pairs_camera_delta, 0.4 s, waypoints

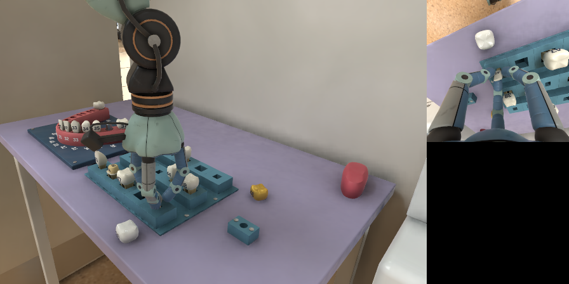R -94 90 501, -3 92 40, 7 -40 92, 15, tips 0 -15 147, 14 8 147, -14 8 147. Base. Camera 335, 4 -92 -40

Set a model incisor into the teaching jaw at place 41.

rotation rx=+0.0 ry=-0.1 rz=+0.0 grip=-15 thumb thumb_x=+0 thumb_y=+3 thumb_z=+0 index index_x=-6 index_y=-3 index_z=-2 middle middle_x=+3 middle_y=-2 middle_z=-2 | base forward=+0 left=+0 turn_left=+0.0
